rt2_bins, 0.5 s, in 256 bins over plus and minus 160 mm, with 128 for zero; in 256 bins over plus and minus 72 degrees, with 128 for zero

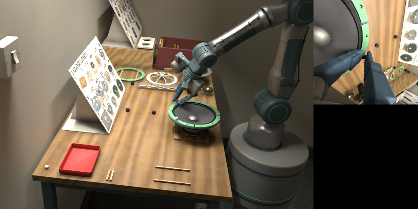R 400 155 110, 39 -9 -92, 90 -19 40, 11. Base. Camera -15 1319 762, 35 -80 -49, -90 -44 8

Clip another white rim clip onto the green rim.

0 128 128 126 129 128 128 232 128 128 128
